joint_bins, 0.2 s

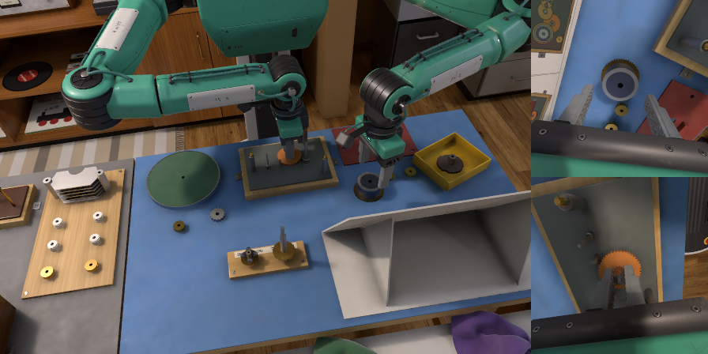R joints 86 19 -94 115 85 -87 5, 438 9 50, 0 0 -100, -100 -2 0, 14. L joints 84 42 -87 108 85 -91 -9, 551 178 73, 0 1 -100, -97 -26 0, 70. Torso joints 590. Base. Camera 1145 -76 784, -65 2 -76, 12 99 -7

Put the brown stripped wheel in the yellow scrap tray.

128 128 128 128 128 128 128 0 127 127 127 127 126 129 128 162 128 128 128 128
